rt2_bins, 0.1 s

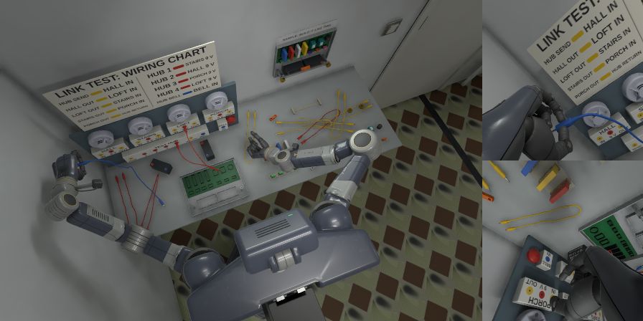R 565 -129 240, 97 26 0, -7 25 -97, 16, tips 15 25 124, 15 68 125, 7 44 74, -10 40 66, -22 39 60. L 572 515 488, 42 0 -91, -91 0 -42, 0, tips 18 -35 106, 19 -55 108, 7 -44 63, -10 -42 56, -22 -42 51. Base. Camera 21 84 1474, 34 -10 -93, -34 -94 -3

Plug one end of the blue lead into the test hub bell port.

0 128 128 128 128 128 128 212 128 128 128 128 128 128 128 128 128 128 128 128 128 128 128 127 128 137 128 128 128 255 128 128 128 128 128 128 128 128 128 128 128 128 128 128 128 128 128 128
